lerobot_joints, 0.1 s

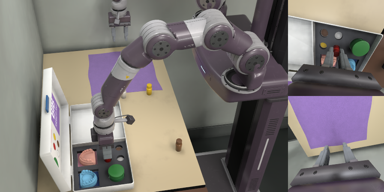R joints 32 42 17 99 0 21 59, 397 -399 111, 1 0 -100, 100 -2 1, 44. L joints 4 52 30 68 0 31 -4, 515 219 52, 0 0 -100, 0 100 0, 20. Torso joints 760. Base. Camera 530 1082 1088, -12 -73 -67, -99 16 0
{"right_j1.pos": 32.1, "right_j2.pos": 41.9, "right_j3.pos": 17.1, "right_j4.pos": 99.0, "right_j5.pos": 0.2, "right_j6.pos": 21.4, "right_j7.pos": 59.0, "right_grip.pos": 46, "left_j1.pos": 3.9, "left_j2.pos": 51.5, "left_j3.pos": 29.9, "left_j4.pos": 67.8, "left_j5.pos": -0.1, "left_j6.pos": 30.8, "left_j7.pos": -3.8, "left_grip.pos": 21, "t1.pos": 760.0, "forward.pos": 0.0, "left.pos": 0.0, "turn_left.pos": 0.0}

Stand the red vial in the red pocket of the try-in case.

{"right_j1.pos": 32.1, "right_j2.pos": 41.9, "right_j3.pos": 17.1, "right_j4.pos": 99.0, "right_j5.pos": 0.2, "right_j6.pos": 21.4, "right_j7.pos": 59.0, "right_grip.pos": 46, "left_j1.pos": 3.8, "left_j2.pos": 51.5, "left_j3.pos": 29.9, "left_j4.pos": 67.8, "left_j5.pos": -0.1, "left_j6.pos": 30.8, "left_j7.pos": -3.7, "left_grip.pos": 32, "t1.pos": 760.0, "forward.pos": -0.1, "left.pos": 0.2, "turn_left.pos": 0.0}
